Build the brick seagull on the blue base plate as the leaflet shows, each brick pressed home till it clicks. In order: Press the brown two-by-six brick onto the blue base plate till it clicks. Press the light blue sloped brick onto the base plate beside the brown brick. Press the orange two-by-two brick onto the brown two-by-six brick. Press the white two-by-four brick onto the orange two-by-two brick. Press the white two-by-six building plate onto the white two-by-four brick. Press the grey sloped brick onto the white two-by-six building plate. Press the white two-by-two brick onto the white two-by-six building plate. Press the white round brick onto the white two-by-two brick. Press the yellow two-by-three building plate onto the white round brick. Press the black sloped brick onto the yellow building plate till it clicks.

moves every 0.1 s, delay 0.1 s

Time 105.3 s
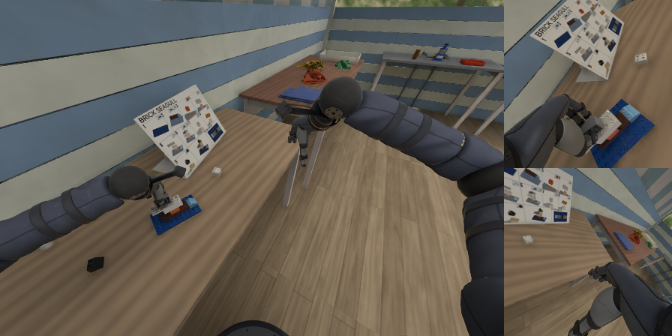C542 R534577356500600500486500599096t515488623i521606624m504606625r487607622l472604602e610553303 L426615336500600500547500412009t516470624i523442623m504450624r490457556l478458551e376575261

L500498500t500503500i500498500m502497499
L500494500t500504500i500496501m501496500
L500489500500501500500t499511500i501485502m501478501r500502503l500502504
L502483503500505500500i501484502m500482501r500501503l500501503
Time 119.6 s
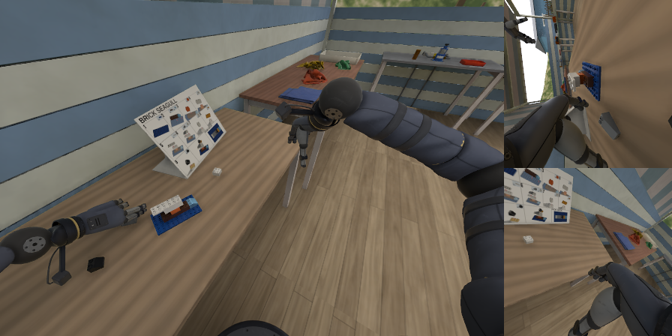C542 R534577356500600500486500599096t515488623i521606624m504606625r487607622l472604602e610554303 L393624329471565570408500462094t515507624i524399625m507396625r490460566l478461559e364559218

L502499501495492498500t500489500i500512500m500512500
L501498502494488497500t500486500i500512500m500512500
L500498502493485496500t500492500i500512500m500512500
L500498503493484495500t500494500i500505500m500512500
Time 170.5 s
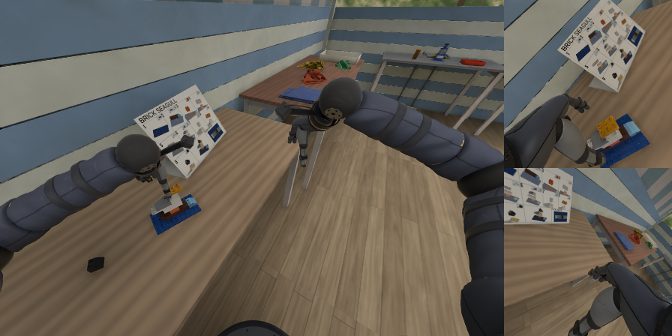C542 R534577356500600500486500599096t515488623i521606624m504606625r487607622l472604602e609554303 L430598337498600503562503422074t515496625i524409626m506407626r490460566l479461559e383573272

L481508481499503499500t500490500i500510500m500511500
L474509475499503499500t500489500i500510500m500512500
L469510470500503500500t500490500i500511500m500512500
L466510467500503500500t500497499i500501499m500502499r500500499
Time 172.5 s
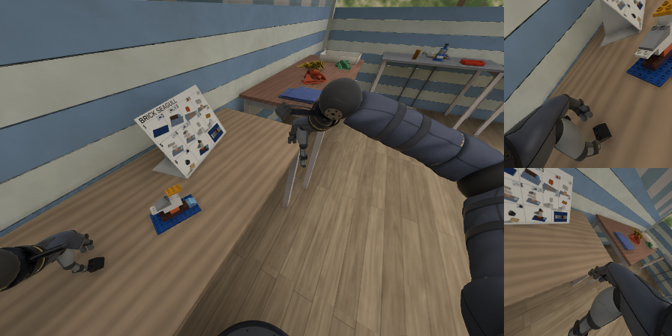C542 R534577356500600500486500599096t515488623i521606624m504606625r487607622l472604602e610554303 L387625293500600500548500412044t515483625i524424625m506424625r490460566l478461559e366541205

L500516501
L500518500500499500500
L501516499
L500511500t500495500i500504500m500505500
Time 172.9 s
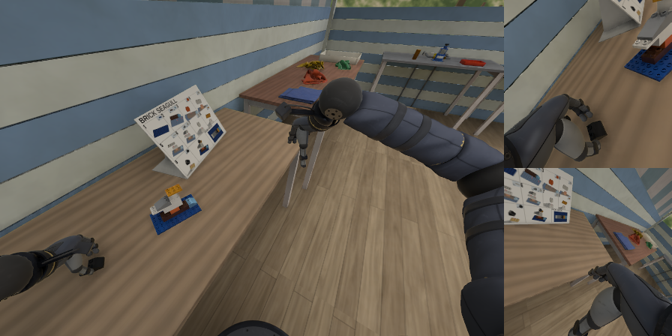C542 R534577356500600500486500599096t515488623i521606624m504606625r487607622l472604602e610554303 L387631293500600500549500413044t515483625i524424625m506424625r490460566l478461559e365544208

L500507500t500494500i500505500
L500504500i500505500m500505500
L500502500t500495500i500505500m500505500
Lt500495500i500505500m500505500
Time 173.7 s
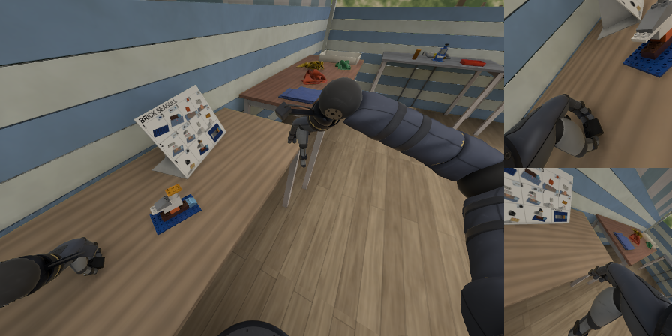C542 R534577356500600500486500599096t515488623i521606624m504606625r487607622l472604602e610554303 L387634293500600500549500413029t515476624i524432625m506432625r490460566l478461559e365546209

Lt501486497i499506499m500506498
L500496500500499500500i499507498r500500497l501500497
L501491500500498500500m500507498r500500497l501499498
L502484501500498500500l501499498
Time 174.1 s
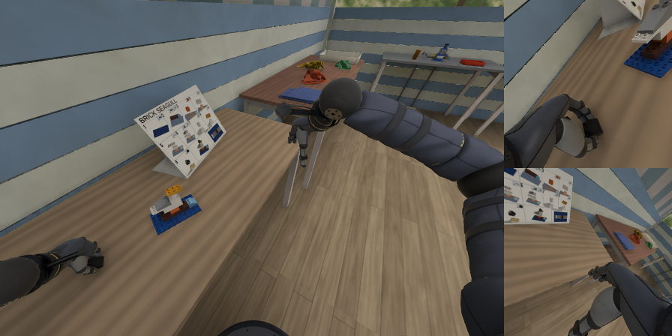C542 R534577356500600500486500599096t515488623i521606624m504606625r487607622l472604602e610554303 L387632293500600500550500413027t515474624i524433625m507432625r490460562l479461556e365545209

L504478504500498500500r500500497l500500498
L511472512500498500500
L518468518500498500500m499506498r500499497l500500498
L523468524500497500500
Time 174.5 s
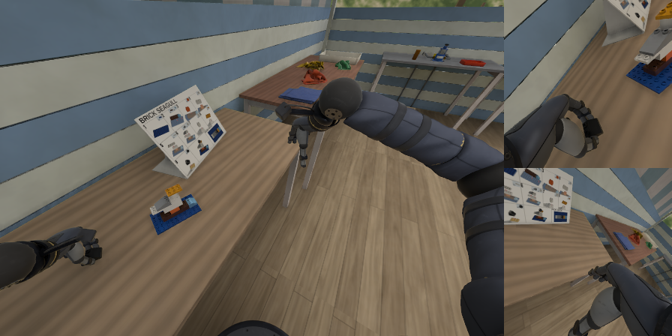C542 R534577356500600500486500599096t515488623i521606624m504606625r487607622l472604602e610554303 L392618299500600500553500415027t515474624i524433625m506432625r490459558l479460553e365546210

L527471527
L528474529499498500500r499499498l500499499
L529476529500497500500
L530477530500497500500
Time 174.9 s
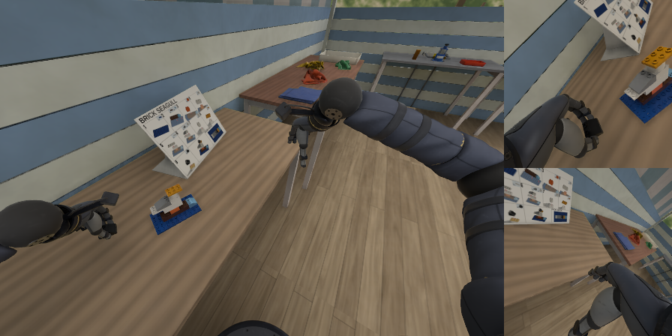C542 R534577356500600500486500599096t515488623i521606624m504606625r487607622l472604602e610554303 L403608311500600500556500417027t515474624i524433625m506432625r490458557l479459552e364560228

L530478531500498500500r500499499l500499499
L531480531500498500500e517519557
L531482531500497500500e522513557
L532484532e525509554
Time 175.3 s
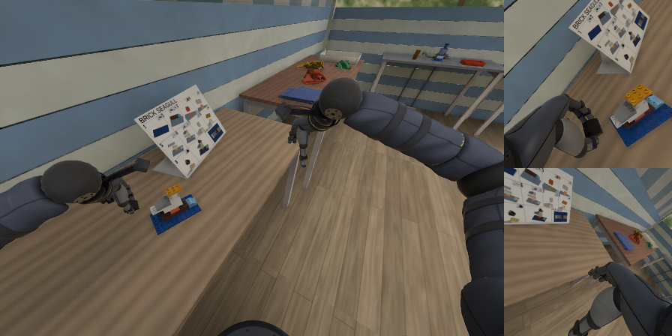C542 R534577356500600500486500599096t515488623i521606624m504606625r487607622l472604602e610554303 L416599325500600500559500420027t515474624i524433625m506432625r490458556l478458551e371569253

L533488532500498501500
L531495531500497501500
L527503528
L519511519501498500500
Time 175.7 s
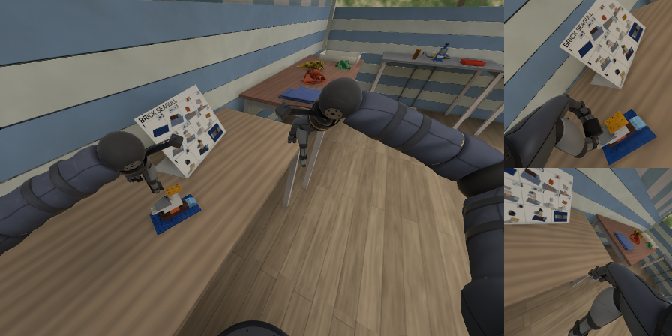C542 R534577356500600500486500599096t515488623i521606624m504606625r487607622l472604602e609554303 L429596338500600499562500421027t515474624i524433625m506432625r490458556l478458551e383572273

L510515510501498499500
L503513503
L501509500
L500505500
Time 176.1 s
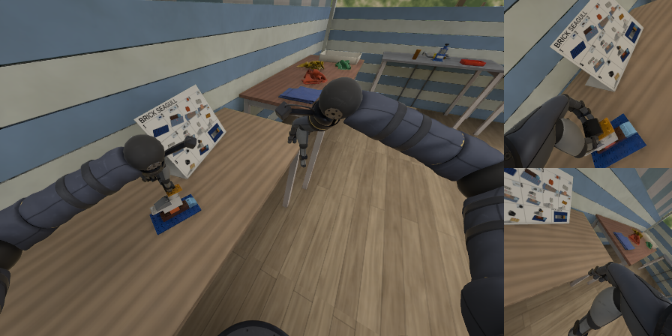C542 R534577356500600500486500599096t515488623i521606624m504606625r487607622l472604602e610554303 L432602341500600500563500423027t515474624i524433625m506432625r490458556l478458551e386575275

hold
hold
hold
L500500499500499500500
L501501499
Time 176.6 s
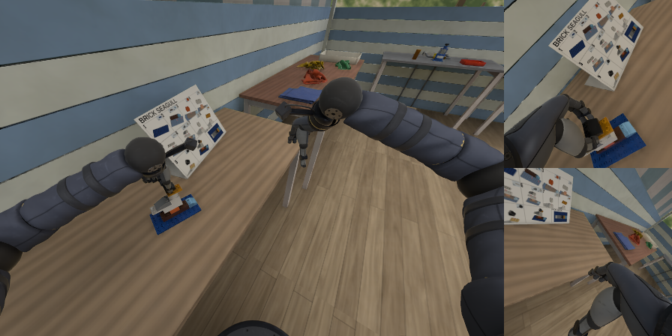C542 R534577356500600500486500599096t515488623i521606624m504606625r487607622l472604602e610554303 L432602341500600500564500423027t515474624i524433625m506432625r490458556l478458551e385575275

L501502499
L500503500
L500504500
L500504500
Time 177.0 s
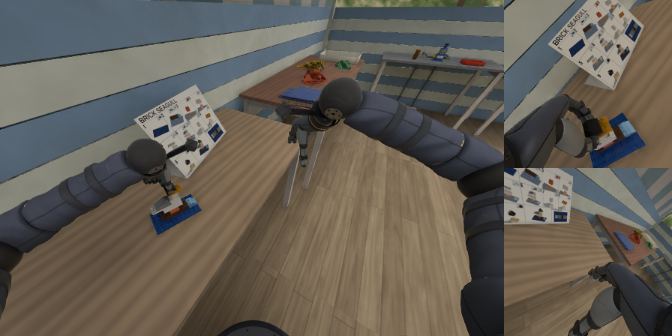C542 R534577356500600500486500599096t515488623i521606624m504606625r487607622l472604602e610554303 L432604341500600500564500423027t515474624i524433625m506432625r490458556l478458551e386576275

hold
hold
L500503500t502483496i499508499m500508498
L499506500t503474491i498513497m500512496r500500501l500500501
L499508499t503469489i498515496m500514495
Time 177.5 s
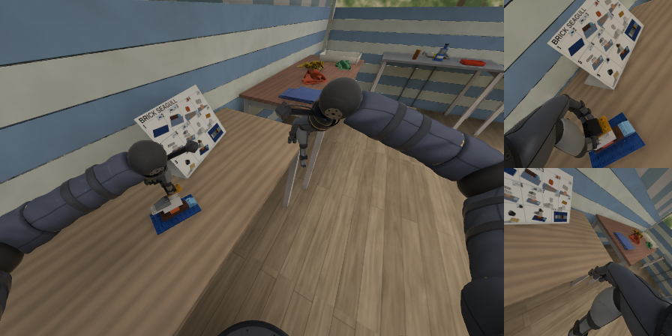C542 R534577356500600500486500599096t515488623i521606624m504606625r487607622l472604602e610554303 L432604341500600500564500423027t515474624i524433625m506433625r490458556l478458551e385576274

L499510499t503468488i498516495m499515494r500499500
L499510499
L499512499l500500499
L498513499
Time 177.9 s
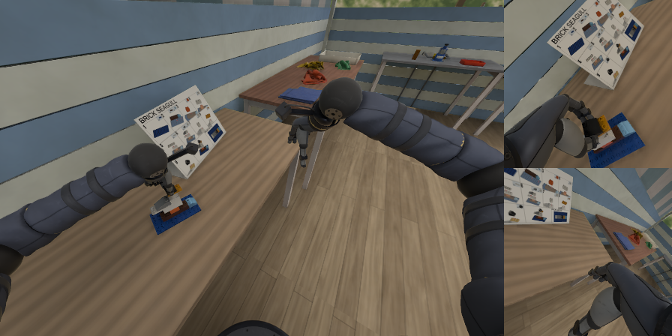C542 R534577356500600500486500599096t515488623i521606624m504606625r487607622l472604602e609554304 L432605341500600501564501423025t515473624i523433625m506433625r490457556l478458551e385577274

hold
hold
L499509500
L499506500
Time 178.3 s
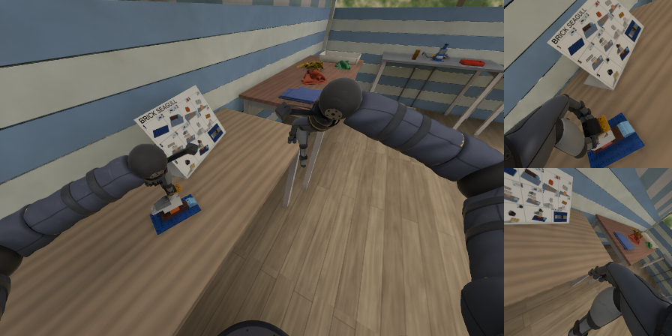C542 R534577356500600500486500599096t515488623i521606624m504606625r487607622l472604602e609554304 L432605341500600501564501423026t515473624i523433625m506433625r490457556l478458551e385577274

L499503500e500497501
L499500500
L499498500
L500496500
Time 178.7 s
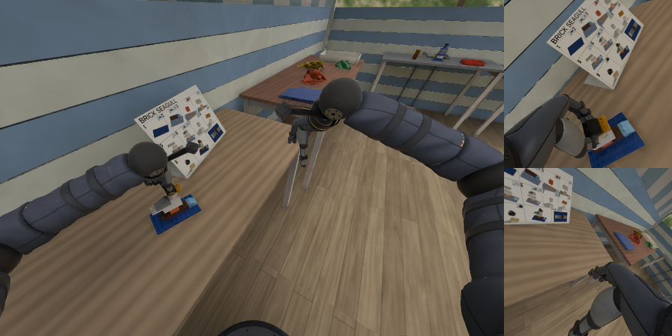C542 R534577356500600500486500599096t515488623i521606624m504606625r487607622l472604602e610554303 L432605341500600500564500423026t515474624i523433625m506433625r490457556l478458551e385576274

L500495500
L500496500
hold
hold
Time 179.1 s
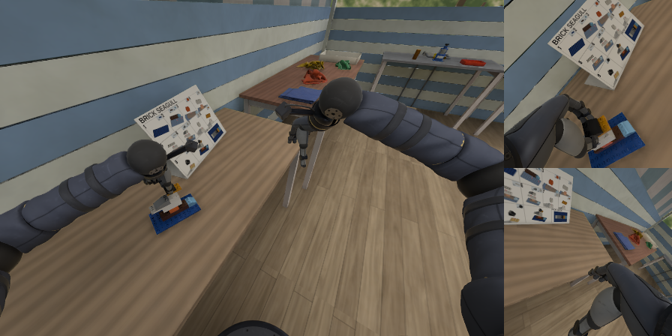C542 R534577356500600500486500599096t515488623i521606624m504606625r487607622l472604602e610554303 L432604341500600500564500423026t515474624i523433625m506433625r490457556l478458551e385576274

hold
L501501499
L501502499
L500503500
Lt502476493i499512497m500512496
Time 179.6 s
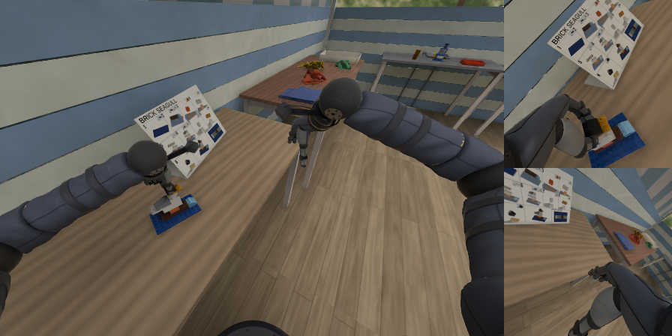C542 R534577356500600500486500599096t515488623i521606624m504606625r487607622l472604602e610554303 L432604341500600500564500423026t515474624i523433625m506433625r490457556l478458551e385576274

L500501500t501492498i500504499m500504499
Lt500501500i500499500m500499500
Lt500502500i500498500m500498500
Lt500502500i500497500m500497500
